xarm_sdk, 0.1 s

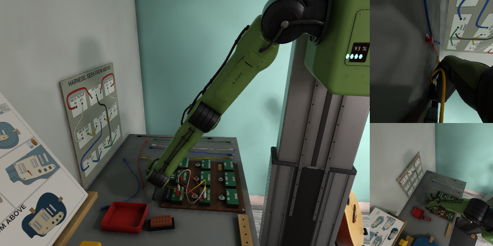R -106 -578 802, -80 22 -55, -32 -94 9, 5, tips 14 34 106, 18 62 108, 6 44 74, -10 40 66. Base. Camera 725 -216 1412, -88 -27 -38, -29 96 -2
arm.set_servo_cartesian([-105.7, -578.3, 801.9, 170.4, 55.8, -26.6])
arm.set_gripper_position(41)
arm.move_thumb(13.6, 33.6, 105.6)
arm.move_index(17.8, 62.4, 107.7)
arm.move_middle(6.5, 44.0, 74.3)
arm.move_ring(-10.0, 40.0, 66.0)
base.move(0.0, 0.0, 0.0)

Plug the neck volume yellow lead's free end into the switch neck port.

arm.set_servo_cartesian([-109.1, -573.7, 800.6, 169.5, 55.9, -27.0])
arm.set_gripper_position(59)
arm.move_thumb(18.0, 28.9, 106.8)
arm.move_index(18.7, 57.6, 107.9)
arm.move_middle(6.1, 43.8, 73.8)
arm.move_ring(-10.0, 39.8, 66.1)
